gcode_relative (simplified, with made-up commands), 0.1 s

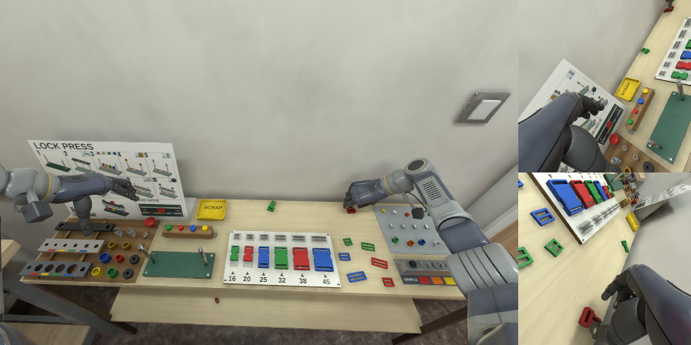R 609 -306 845, 30 5 -95, -13 99 1, 22, tips 15 21 125, 15 72 126, 6 44 74, -10 40 66, -22 39 59. L 408 366 1044, 0 0 -100, -87 50 0, 96, tips 15 12 123, 21 -106 124, 4 -106 125, -13 -107 122, -28 -104 102. Base. Camera 116 4 1481, 71 3 -70, 5 -100 0

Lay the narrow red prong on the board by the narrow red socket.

T1 G91 G1 X1.0 Y-2.0 Z-2.2 A-0.2 B-0.1 C0.1 S21.9
